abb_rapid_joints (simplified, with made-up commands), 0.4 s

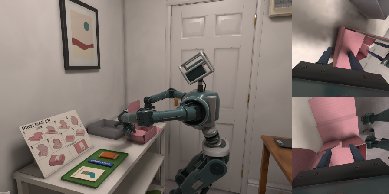R joints 93 36 -97 101 -88 84 -20, 457 -130 80, 1 0 -100, -100 8 -1, 58. L joints 92 48 -104 93 -55 56 -155, 484 132 75, -4 -61 -79, -7 -79 61, 54. Torso joints 329. Base. Camera -57 1318 574, 34 -93 -17, -94 -34 -1
T_ROB_R: MoveAbsJ [93.4,35.5,-97.3,100.9,-88.4,84.0,-20.3], v10, fine, tool0;
T_ROB_R: g_MoveTo 57.7;
T_ROB_L: MoveAbsJ [91.7,48.3,-104.2,92.7,-55.0,56.0,-154.9], v10, fine, tool0;
T_ROB_L: g_MoveTo 54.0;
Set_torso [328.8];
Set_base [0.0,0.0,0.0];

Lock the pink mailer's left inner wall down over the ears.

T_ROB_R: MoveAbsJ [93.2,35.6,-97.4,100.6,-88.2,84.1,-20.6], v10, fine, tool0;
T_ROB_R: g_MoveTo 57.9;
T_ROB_L: MoveAbsJ [97.9,40.9,-108.7,95.0,-60.1,54.0,-143.4], v150, fine, tool0;
Set_torso [324.1];
